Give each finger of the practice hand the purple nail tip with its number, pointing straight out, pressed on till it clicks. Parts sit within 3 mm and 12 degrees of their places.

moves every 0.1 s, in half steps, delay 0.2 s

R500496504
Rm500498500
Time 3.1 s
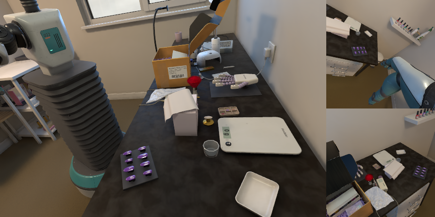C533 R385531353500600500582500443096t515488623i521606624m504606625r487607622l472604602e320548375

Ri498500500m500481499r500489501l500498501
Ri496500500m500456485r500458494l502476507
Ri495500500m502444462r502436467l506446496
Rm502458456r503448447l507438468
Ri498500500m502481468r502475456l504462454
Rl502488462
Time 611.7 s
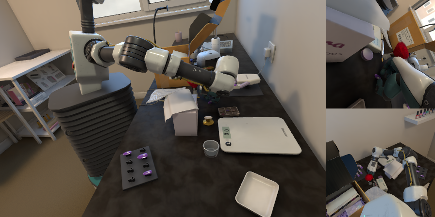C533 R540609424522596516442500581006t518532606i518562608m506543574r490541566l478539560e473536396

hold
hold
hold
hold
hold
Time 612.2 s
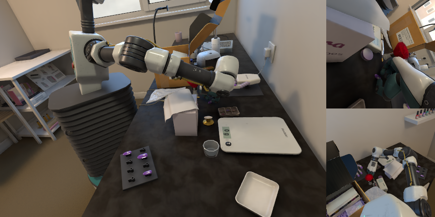C533 R540609424522596516442500581006t518532606i518562608m506543574r490541566l478539560e473536396

hold
hold
hold
hold
hold
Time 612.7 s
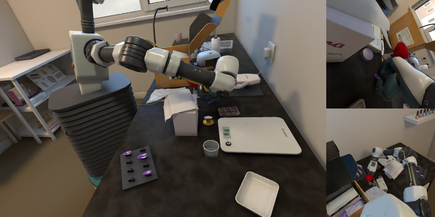C533 R540609424522596516442500581006t518532606i518562608m506543574r490541566l478539560e473536396

hold
hold
hold
hold
hold
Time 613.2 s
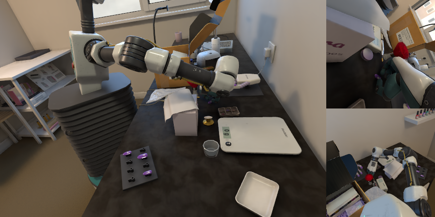C533 R540609424522596516442500581006t518532606i518562608m506543574r490541566l478539560e473536396

hold
hold
hold
hold
hold
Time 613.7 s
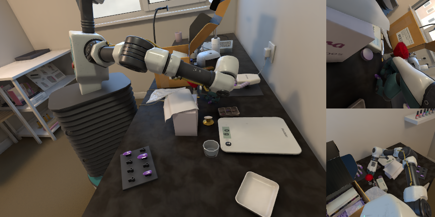C533 R540609424522596516442500581006t518532606i518562608m506543574r490541566l478539560e473536396

hold
hold
hold
R496492498
R500490496502498500500
R501490494
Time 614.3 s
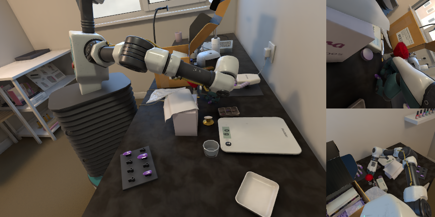C533 R540609424522596516442500581006t518532606i518562608m506543574r490541566l478539560e473536396

R503494494500496500500
R505496491
R505496491500496500500
R503496494
hold
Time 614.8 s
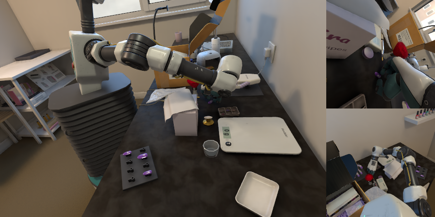C533 R541608422522596517440500580006t518532606i518562608m506543574r490541566l478539560e476535399

hold
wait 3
R494496501
hold
R494498501
hold
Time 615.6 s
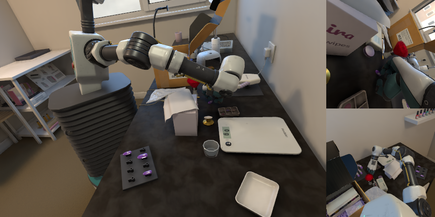C533 R542608422522596517439500579006t518532606i518562608m506543574r490541566l478539560e476535399

R494498503
R492498503
R490498505
hold
R492496505
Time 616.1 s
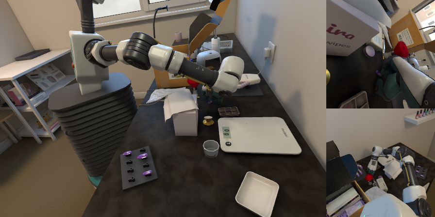C533 R542609422522596517439500579006t518532606i518562608m506543574r490541566l478539560e476535399

hold
hold
hold
hold
hold
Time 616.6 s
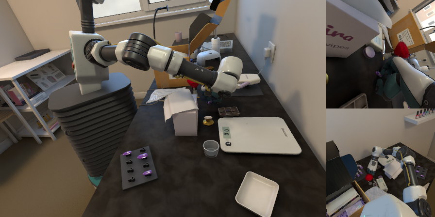C533 R541609423522596517439500579006t518532606i518562608m506543574r490541566l478539560e475535399

hold
R494496503
hold
R492496505
Ri500500501
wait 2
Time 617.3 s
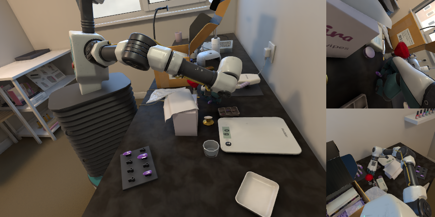C533 R540609423522596517439500579006t518532606i518562607m506543574r490541566l478539560e475535398

hold
hold
Ri499500500
hold
hold
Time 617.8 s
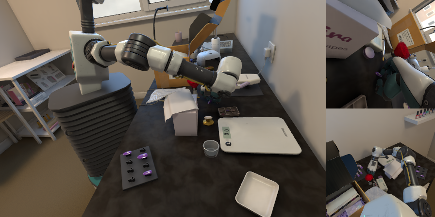C533 R540609423522596517439500579006t518532606i518562608m506543574r490541566l478539560e475535398

hold
R496494500
hold
R496492500
hold
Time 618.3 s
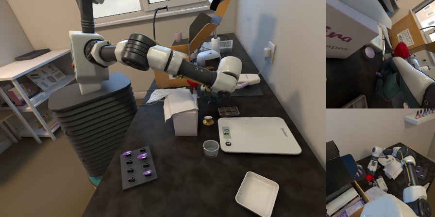C533 R540609423522596517439500579006t518532606i518562608m506543574r490541566l478539560e475535398

R492492503502494500500
R491494507504488502500
R491494509504484504500
R491498509504486504500
R493502507504488502500
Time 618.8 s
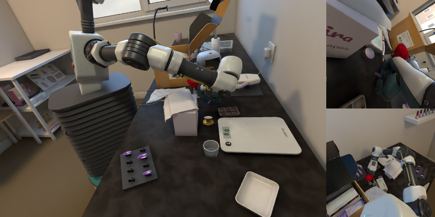C533 R540609424520596520435498576006t518532606i518562608m506543574r490541566l478539560e477534400

R492504503
R494504501
R494502501
hold
R496498502
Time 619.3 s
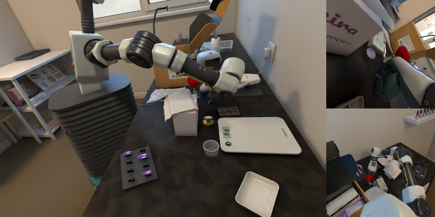C533 R539610425517596524430495571006t518532606i518562608m506543574r490541566l478539560e478534402

hold
R496496500
hold
hold
hold
R496496500504500504500
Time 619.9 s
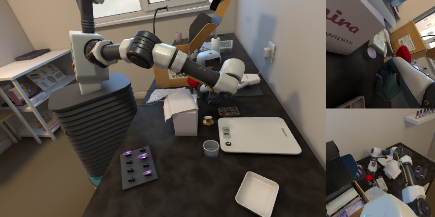C533 R539611425517596523430495571006t518532606i518562608m506543574r490541566l478539560e479535402

R496494500507500507500
R496494500509500507500
R496494502507500505500
hold
hold
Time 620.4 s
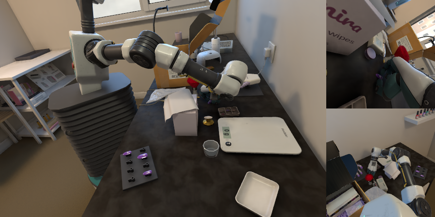C533 R539610425513595528431488571006t518532606i518562608m506543574r490541566l478539560e481536405

hold
hold
R496496500
hold
hold
R496494500502500500500
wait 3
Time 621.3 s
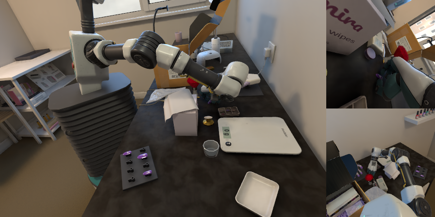C533 R539610425512595529431487571006t518532606i518562608m506543574r490541566l478539560e481536405

Rt500505500i501495500
hold
R494496501i501495500
Ri501495500
Rt500498499i500498499
Rt500500499i500497498m500500497r500500497l501500498
Rt500500498l501500497
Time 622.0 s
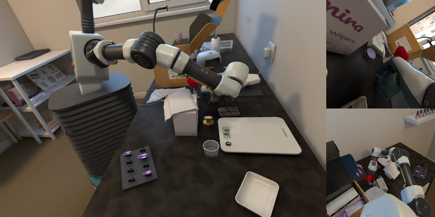C533 R539610425512595530431487571000t518536607i519557609m506543574r490541566l478539560e481536405

R496496502t500503499i500497499m500500497r500500497
Rm500500497r500500497l500500497
Rm500500497r500500497
R494496503t500502499m500500497
Rr500501498l500501499
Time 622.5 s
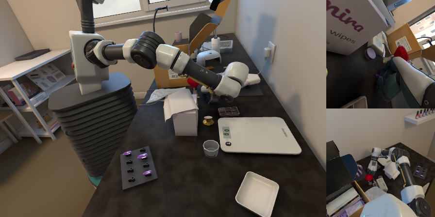C533 R539610425512595529431487571000t518534606i518556608m507543570r490540562l479539556e481536405

hold
hold
hold
hold
hold
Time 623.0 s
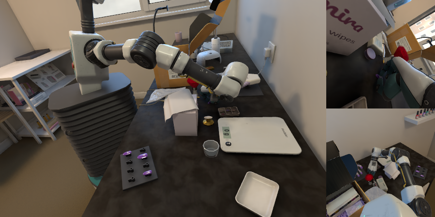C533 R539610425512595529431487571000t518535606i518556609m507543568r490541560l479540555e481536405

hold
R494496503
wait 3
Rt500503499i501496497m500501499l500500499
R496494502m500501498r499501499
R496490502r499501498l500501498
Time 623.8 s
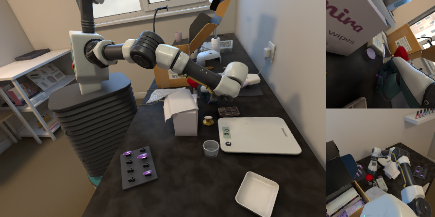C533 R539610425512595529431487571000t518535606i518556609m507543568r490541560l479540555e481536405

R496486502m500500498
R496482500
R494482501
R496486500
hold
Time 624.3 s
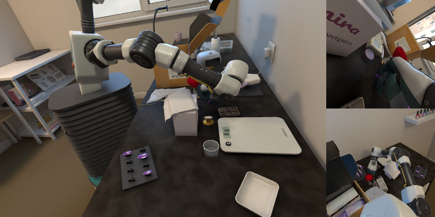C533 R539608425513595529431487571001t518535606i519556608m507544565r490542558l478541553e480535404

hold
hold
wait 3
R496480502496506500500
R498466504494512499500
R501456506492516499500
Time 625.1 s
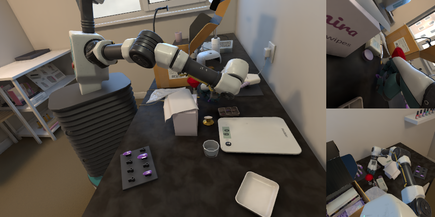C533 R539607425512595528431488572001t518535606i519556608m507544565r490542558l478541553e480535403

R503458506492518501500
R507460505490522503500
R511464509490524505500
R516462520491526507500
R522460534491530509500
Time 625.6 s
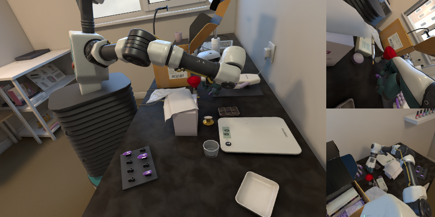C533 R541599426515597520443492582001t518535606i519556608m507544565r490542558l478541553e476532400

R527462547491532511500
R532470557493534513500
R533480561495534513500
R531488561497532510500
R529490559499530508500
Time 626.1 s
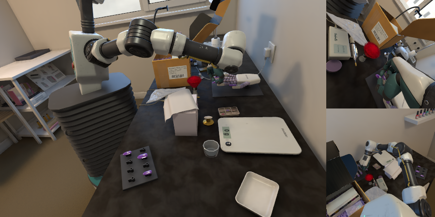C533 R549591437509599508471495595001t518535606i519556608m507544565r490542558l478541553e479525406

R529492561499528506500
R529492561499528506500
R527496559499524506500
R524498554500522504500
R524502550500520504500
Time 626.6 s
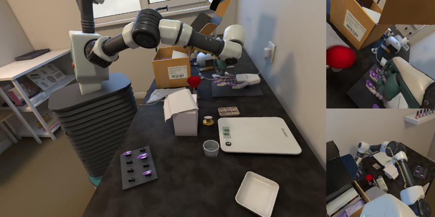C533 R557590452503600505495495600001t518535606i519556608m507544565r490542558l478541553e485520415

R523504548498518504500
R523508546498516504500
R521512544498516504500
R518514538498514504500
R511508525498508502500t500502500i501495497r500500499
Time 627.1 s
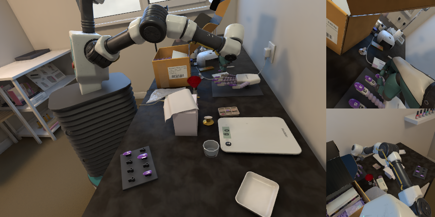C533 R563593464499600504511497599001t518535606i519556608m507544565r490542558l478541553e490520425

hold
hold
R496496500
hold
hold
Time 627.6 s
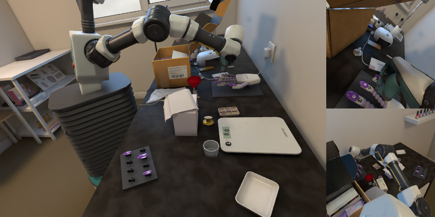C533 R565594467498600503515497599001t518534607i519555608m507544565r490542557l478541553e492520429

R496496500
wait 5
R498494498
hold
hold
Rt500504498i500497498
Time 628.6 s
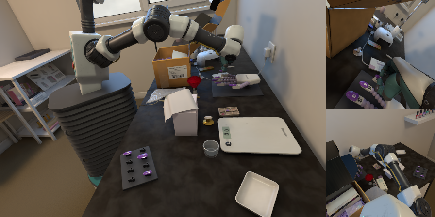C533 R565594467498600503514497599001t518534607i519555608m507544565r490542557l478541553e492520429

hold
R496498502498500500500
R496500502492500501500
R496504504486500502500
R496506504482500504500
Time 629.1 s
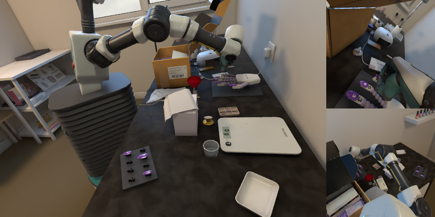C533 R565594467498600502514498599001t518534607i519556608m507544565r490542557l478541553e492520429

R496508504480500504500
R496504504484500504500
R496500502490500501500
R496498500494500501500
hold
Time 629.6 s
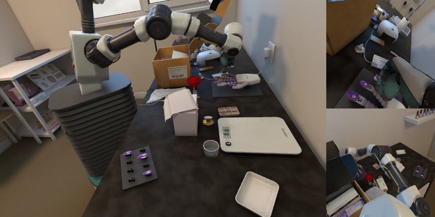C533 R565597468495599488514513598001t518534607i519556608m507544565r490542557l478541553e493520434

hold
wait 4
R496496500502498500500
R498498500504496500500
R498500500
R496500500
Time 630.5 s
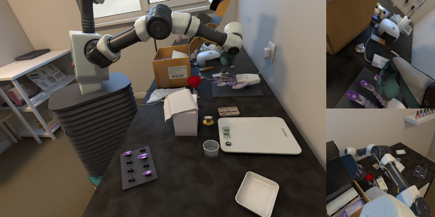C533 R565597467495599487514514598001t518534607i519556608m507544565r490542557l478541553e494520435

R494500501
R494500503
hold
hold
hold
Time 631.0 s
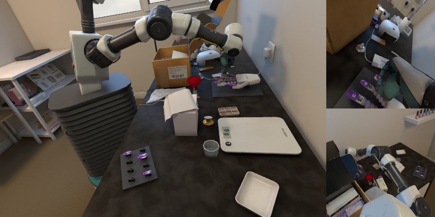C533 R565598467495599488513513598001t518534607i519556608m507544565r490542557l478541553e494521434

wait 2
R496500500t500504498i500497499
hold
R498500500r500500501
R498502500
hold
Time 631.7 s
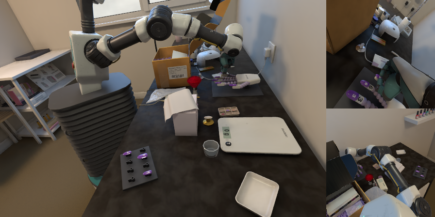C533 R565598468495599488513513598001t518534606i519556608m507544565r490542557l478541553e494521435

hold
hold
hold
hold
R496500500504500500500
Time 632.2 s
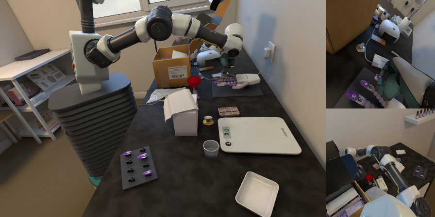C533 R565598468495599488513512598000t518535606i518556608m507544565r490542558l478541553e494521435

R496500500508498499500
R496500500512498499500
R496500498512498497500
R496500498510498497500
R496500500508498497500
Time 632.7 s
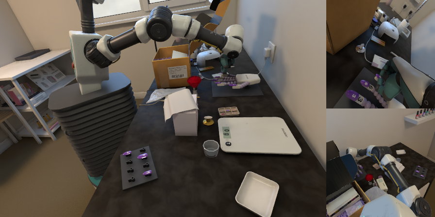C533 R565598468495600493512508599000t518535605i518556608m507544565r490542558l478541553e494522434

R498500500506498499500
hold
hold
R496502500t500502500i501496497m500500501
R496502498
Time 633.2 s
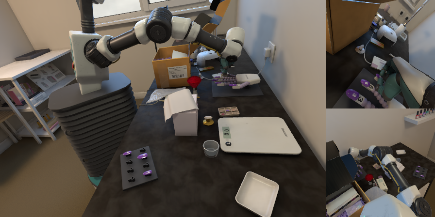C533 R565598468497600499510501599000t518535605i518556608m507544565r490542558l478541553e494523432

hold
R496502498
hold
R496502498
hold
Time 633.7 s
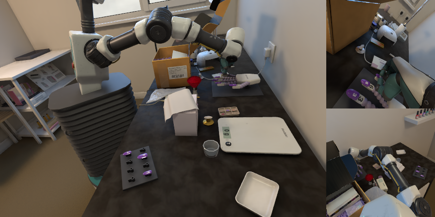C533 R565598467497600499510501599000t518535605i519557608m507544566r490542558l478541553e493523432

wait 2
R496502498504498500500t500502501l501499501
R496502496506498497500r500500501
R496504496508496497500m500500501
R496504496508496499500t500502500i501495497
R496504498508496499500
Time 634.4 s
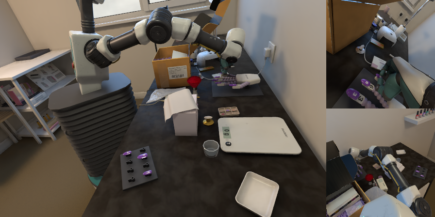C533 R565598467498600502509498600000t518535606i519557608m507544566r490542559l479540553e493523431

R496504498508498499500
R496504498
hold
Rt500503499m500500499r500500499l500501499
hold
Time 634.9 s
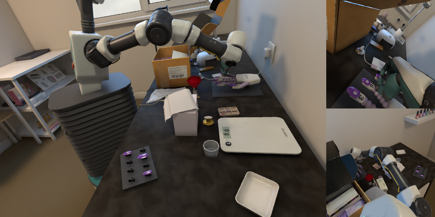C533 R565598467498600508507492599001t518535606i519557607m507544567r490542559l479540554e493524430

hold
R496504498498500500500
R496506500496500500500
R496506500494500501500
R496506500494500501500
R496508502494500501500
R496508502494500501500
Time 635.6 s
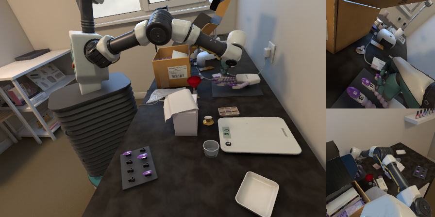C533 R565598467498600505507495600001t518535606i519557607m507544566r490542558l478541553e494524431

hold
hold
hold
R496508500t500503500i500496499m500500501r500500501l501499501
hold
R496510500
